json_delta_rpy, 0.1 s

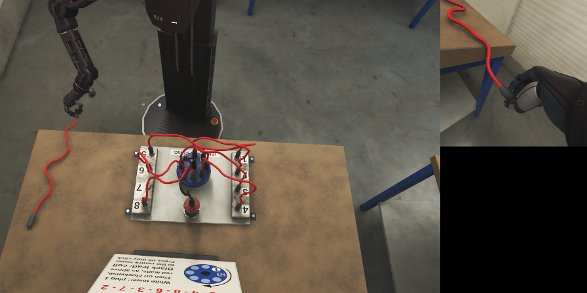R 398 -344 783, 24 11 -96, 63 -77 7, 14, tips 12 25 104, 20 52 105, 5 49 105, -8 36 47, -18 35 43. Base. Camera 981 387 2069, -44 -6 -90, -29 95 8

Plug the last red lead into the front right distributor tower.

{"arm": {"grip": 0.00}}
